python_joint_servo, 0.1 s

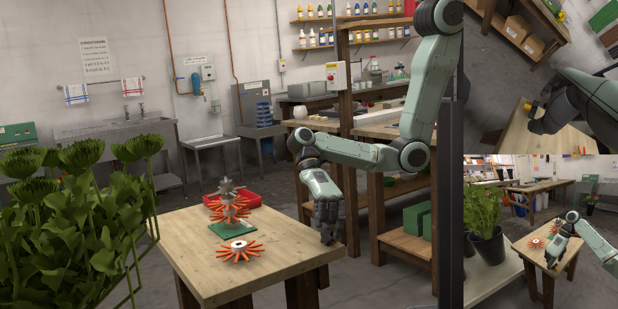R joints 24 10 101 41 -110 -92, 509 -54 54, 12 0 -99, 17 99 2, 44, tips 20 12 149, 20 99 150, 8 52 89, -14 48 80. Torso joints 674. Camera 1179 721 508, -45 -87 -21, -87 48 -12
arm.servo_j([0.418, 0.171, 1.770, 0.720, -1.920, -1.597])
arm.gripper.move(0.044)
arm.move_thumb(0.020, 0.012, 0.149)
arm.move_index(0.020, 0.099, 0.150)
arm.move_middle(0.008, 0.052, 0.089)
arm.move_ring(-0.014, 0.048, 0.080)
torso.move(0.674)

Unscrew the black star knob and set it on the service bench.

arm.servo_j([0.408, 0.196, 1.693, 0.702, -1.921, -1.592])
arm.move_thumb(0.020, 0.013, 0.149)
arm.move_index(0.019, 0.099, 0.150)
